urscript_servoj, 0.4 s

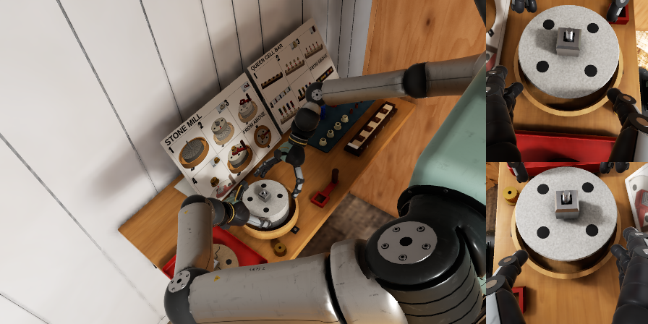R joints 43 33 -58 75 -60 -4 111, 555 -75 88, 6 61 -79, 100 -2 5, 113, tips 0 -64 144, 23 79 145, 0 67 145, -23 78 145. L joints 61 35 -90 77 -43 11 125, 559 62 88, 3 -62 -78, -100 1 -5, 114, tips 0 65 144, 23 -82 143, 0 -67 145, -23 -80 144. Torso joints 906. Base. Camera 72 479 1038, 50 -44 -74, -75 -65 -13
servoj([0.7553, 0.5740, -1.0177, 1.3122, -1.0545, -0.0615, 1.9377]) # right
rq_move(27) # right
set_thumb([0.000, -0.064, 0.144]) # right
set_index([0.023, 0.079, 0.145]) # right
set_middle([0.000, 0.067, 0.145]) # right
set_ring([-0.023, 0.078, 0.145]) # right
servoj([1.0620, 0.6088, -1.5726, 1.3387, -0.7437, 0.1856, 2.1775]) # left
rq_move(24) # left
set_thumb([0.000, 0.065, 0.144]) # left
set_index([0.023, -0.082, 0.143]) # left
set_middle([0.000, -0.067, 0.145]) # left
set_ring([-0.023, -0.080, 0.144]) # left
set_torso([0.906])
set_base([0.000, 0.000, 0.0000])

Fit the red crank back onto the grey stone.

servoj([0.7848, 0.6518, -0.9674, 1.4244, -1.1384, -0.0453, 2.0140]) # right
rq_move(22) # right
set_thumb([0.000, -0.066, 0.145]) # right
set_index([0.023, 0.101, 0.131]) # right
set_middle([0.000, 0.066, 0.146]) # right
set_ring([-0.023, 0.099, 0.133]) # right
servoj([1.1362, 0.7012, -1.5658, 1.4528, -0.7962, 0.2052, 2.2285]) # left
rq_move(21) # left
set_thumb([0.000, 0.068, 0.145]) # left
set_index([0.023, -0.100, 0.131]) # left
set_middle([0.000, -0.066, 0.147]) # left
set_ring([-0.023, -0.102, 0.130]) # left
set_base([0.000, 0.000, -0.0001])
